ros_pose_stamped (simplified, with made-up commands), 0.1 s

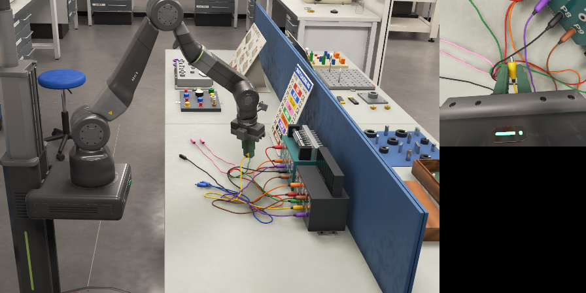R 581 101 964, 11 14 -98, 79 -61 0, 12. Base. Camera 421 -1662 1786, 3 91 -41, 100 -2 3
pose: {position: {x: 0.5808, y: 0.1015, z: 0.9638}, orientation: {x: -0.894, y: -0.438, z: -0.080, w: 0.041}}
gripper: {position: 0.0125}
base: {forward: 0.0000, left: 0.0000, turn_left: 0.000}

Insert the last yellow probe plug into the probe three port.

pose: {position: {x: 0.6205, y: 0.1141, z: 0.9710}, orientation: {x: -0.964, y: -0.247, z: -0.092, w: 0.022}}
gripper: {position: 0.0000}
base: {forward: -0.0001, left: 0.0000, turn_left: 0.000}
